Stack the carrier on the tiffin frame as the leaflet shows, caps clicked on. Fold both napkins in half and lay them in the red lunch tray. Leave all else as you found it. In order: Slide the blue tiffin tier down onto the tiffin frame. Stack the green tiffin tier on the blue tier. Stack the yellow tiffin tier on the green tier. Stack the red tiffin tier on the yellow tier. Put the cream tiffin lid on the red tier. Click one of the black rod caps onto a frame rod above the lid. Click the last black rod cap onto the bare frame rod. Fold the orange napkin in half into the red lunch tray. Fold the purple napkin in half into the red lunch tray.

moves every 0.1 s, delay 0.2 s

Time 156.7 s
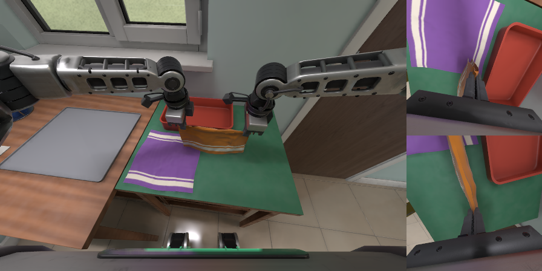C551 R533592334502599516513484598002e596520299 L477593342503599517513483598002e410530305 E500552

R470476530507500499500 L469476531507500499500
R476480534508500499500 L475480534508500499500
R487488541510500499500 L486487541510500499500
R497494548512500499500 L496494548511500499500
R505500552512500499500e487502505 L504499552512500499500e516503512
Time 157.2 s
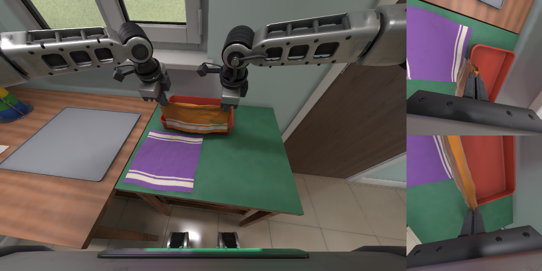C551 R518580356504595532514467594002e581515306 L462580364505595532513467594002e403525301 E500551

R508502554513500498500 L507501554513500499500e521504512
R509504554514500498500 L508504553514500498500e522509512
R509507553514500498500 L508507552514500498500e523512511
R509515548514500498500 L508515548514500498500
R508523542514500498500 L507522541514500499500
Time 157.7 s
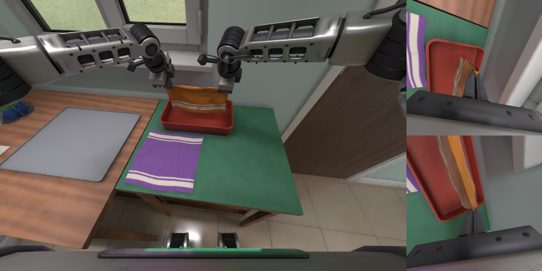C551 R521582381507586551513448585002e573519309 L465582389507586551512448585002e414529307 E500551

R506529527509500498500 L505528526510500499500
R503531510504500499500 L502531510
R501531492498500500500 L500531492497500500500
R499530480493500501500 L498530480492500501500
R498529474490500501500 L497529474490500501500e493506496
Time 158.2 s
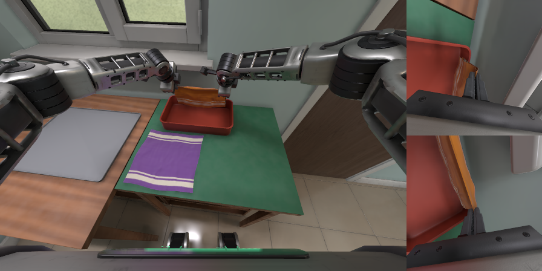C551 R523597391508580560512440579002e568529311 L467598399508580559512440579002e421539309 E500551

R497529472489500501500 L496529472489500502500e494504497
R497528473489500502500 L496527473489500502500e494506496
R497526474489500502500 L496526474489500502500e496507497
R497524476489500501500 L496524476489500501500e498507498
R497523478489500501500 L497523478489500501500e500508498
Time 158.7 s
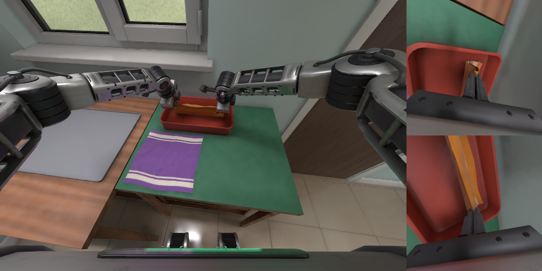C551 R521613376506590542513457589002e569535311 L465613384506590542513457589002e418543307 E500551

R497521479490500501500 L497522480490500502500e501508498
R497519481491500501500 L497519481491500502500e502505500
R498514486493500501500 L498514485493500501500
R499509491495500501500 L499509491495500501500
hold
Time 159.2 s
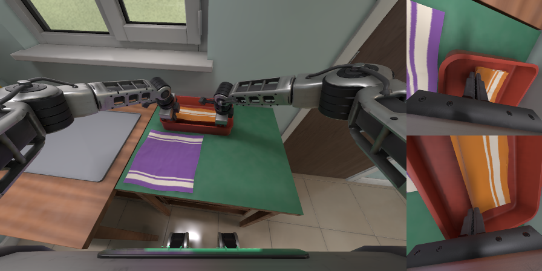C551 R519622367504596528514472595002e569540310 L463622375504596528514471595002e418546307 E500551

R500502499 L500501499
hold
hold
R500500500500500500516 L499500501500500499516
hold
L500500500
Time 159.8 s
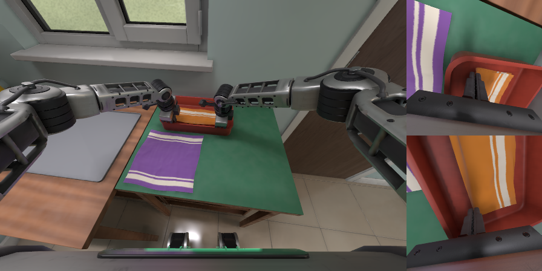C551 R519623366503596526514474595002e569541310 L463623374503596526514474595002e418547307 E500551

hold
R500499500 L501499500
R500495499 L500495499
R500489497 L500489498
R499480495 L499480496
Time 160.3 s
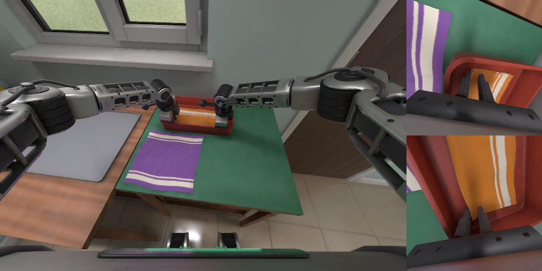C551 R519622366503596526514474595018e569540310 L463623374504597526514474596018e418546306 E500551

R499471493 L499472493
R498464490 L498464490
R496462487499500500504 L496462487499500501504
R491468480497500500500 L490467480497500501500
R484476473496500500505 L484477473496500500508e475483488
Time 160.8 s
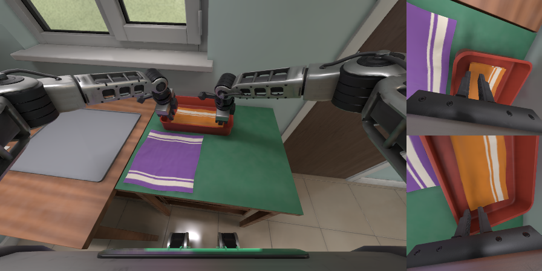C551 R519608362503596526514473595018e574531310 L462608370504596526514474595018e411538305 E500551

R477487466494500501500 L476488467494500500500
R471495461492500501506 L471496462492500501505
R469499459491500501500 L469500460491500501500
R468500459491500501505e480499504 L469500459491500501505
R469500459492501501500 L469500459492500501500
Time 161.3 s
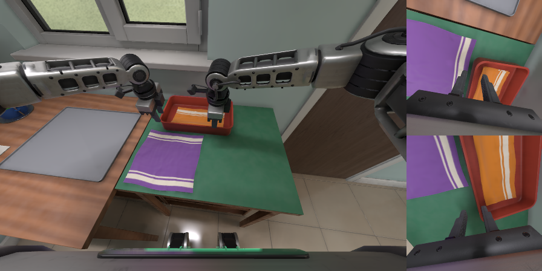C551 R507599345502599516514484598033e570527311 L451600353502599516514483598033e395533295 E500551

R470501460492501501500 L469501460492501501500
R474505466493500501500 L474505466492501501500
R480509474495500501500 L481510474494500501500
R489514485497500501500 L489515485e494500492
R495518494498500500503 L495518494498500500503e499503498
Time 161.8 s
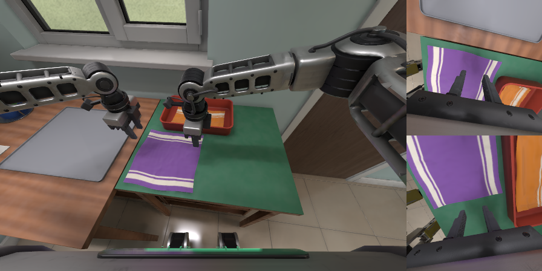C551 R492600324501600502515498599038e560529312 L435601333501600502515498599038e383533282 E500551

R499516499 L499515499e501505501
R500511500 L500511500
L500505500
R500501500 L500501500
hold
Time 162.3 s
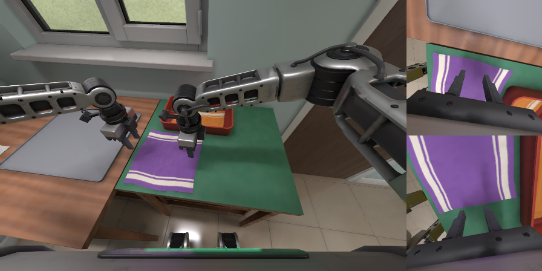C551 R489608321500600500515500599041e558533312 L433608330501600500515500599041e383534282 E500551

hold
hold
R500505500 L501505500
R500511500 L501512500
R500520500 L501520501500501501500
R500526501 L502526501
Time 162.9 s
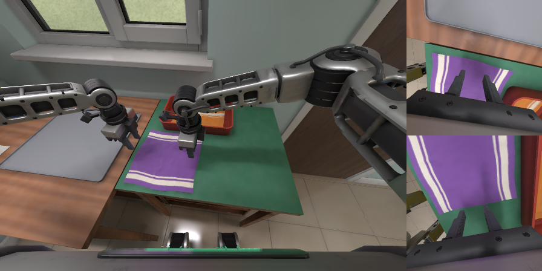C551 R489609321500600500515500599041e557534312 L433610330501600500515500599041e383535282 E500551

R500528501 L502528500
R500527500 L501527501
R500521499 L500521500
R500515500 L499515500
R500509500 L500509500
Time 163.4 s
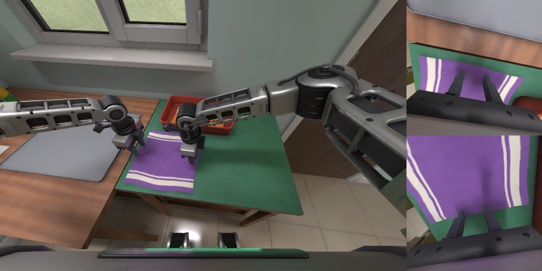C551 R489623321500600500515500599041e555542311 L434624330500600500516500599041e386541285 E500551

R500506500 L500505500
R500503500500500501497 L500504500
L500504500500500500497
hold
hold
